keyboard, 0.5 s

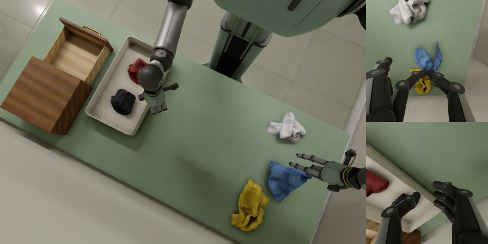R -116 841 196, -6 99 -11, 40 -8 -91, 27, tips 0 -23 145, 23 21 147, 0 21 147, -23 21 147. L 484 768 -85, -6 100 -4, 80 2 -60, 0, tips 0 10 145, 23 -78 145, 0 -5 147, -23 -86 142. Base. Camera 1783, 0 99 14, 100 0 0

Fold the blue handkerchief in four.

L> a10 r64 s11 k2 q1 j3
